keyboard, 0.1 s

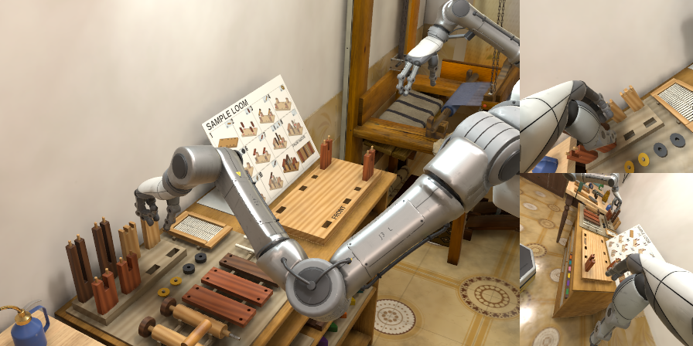R 470 675 1649, 0 100 -1, -88 0 -47, 104, tips 9 -10 133, 26 112 135, 6 113 135, -10 43 72. L -243 747 1069, -10 99 6, 84 11 -52, 23, tips 15 -31 134, 26 -70 136, 6 -70 135, -11 -43 71. Base. Camera 1678, -1 51 86, 100 2 0

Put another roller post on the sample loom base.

L> a19 r1 s15
